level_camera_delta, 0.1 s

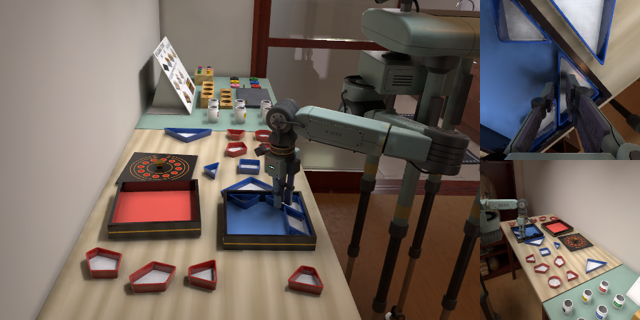R 136 578 984, 7 100 7, 67 -10 74, 18. Base. Camera 621, 2 43 90, 100 -4 0

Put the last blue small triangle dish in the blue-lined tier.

R499463501500500500500 B500500500
